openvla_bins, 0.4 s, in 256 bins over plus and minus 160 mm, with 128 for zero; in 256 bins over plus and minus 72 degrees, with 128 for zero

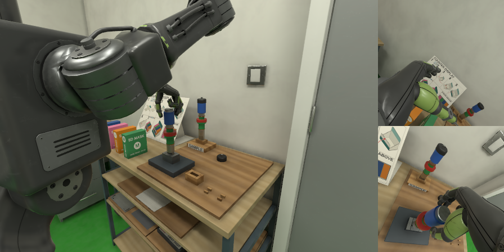R -84 -52 744, 1 95 30, 85 -17 50, 53, tips 15 13 124, 23 81 126, 6 80 125, -10 41 66, -21 39 59. L -446 -242 809, 96 18 24, 17 31 -94, 96, tips 15 12 123, 21 -106 124, 4 -106 125, -13 -107 122, -28 -104 102. Base. Camera 1213, -1 -96 -29

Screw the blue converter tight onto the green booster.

128 127 129 127 52 104 114 128 132 128 128 124 128 128 125 128 128 128 128 128 128 128 128 128 128 128 128 128 255 128 128 128 128 128 128 128 128 128 128 128 128 128 128 128 128 128 128
